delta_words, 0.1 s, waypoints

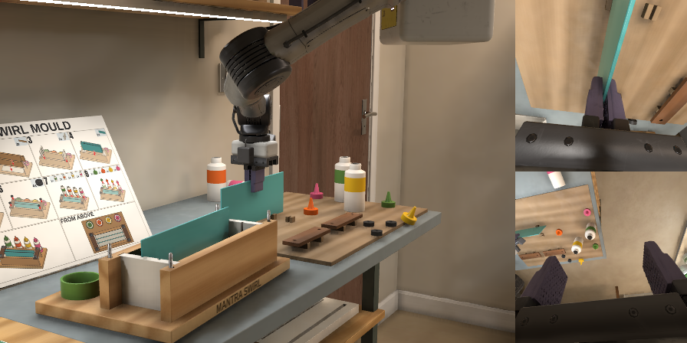R 134 -128 1981, 0 100 0, 52 0 85, 94. L -6 285 1535, 0 100 0, 85 0 -53, 3. Base. Camera 388, 0 16 99, 100 0 0

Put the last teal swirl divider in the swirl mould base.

R right 0 tipaway 0 L left 2 up 54 near 10 tipaway 0 close 3 B500500500
